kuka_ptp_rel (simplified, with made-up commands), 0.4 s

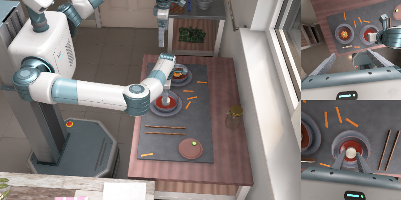R joints 90 7 -102 88 -90 78 -99, 587 60 56, 0 0 -100, 0 -100 0, 44. L joints 115 45 -94 108 111 -97 63, 548 236 323, 0 0 -100, 0 -100 0, 128. Torso joints 595. Base. Camera 677 -1031 1255, -10 66 -74, 99 14 -1

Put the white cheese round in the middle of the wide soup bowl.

R: PTP_REL {A1 -0.35, A2 -0.02, A3 -0.19, A4 -0.05, A5 -0.34, A6 -0.25, A7 0.04}
R: GRIP(42.6)
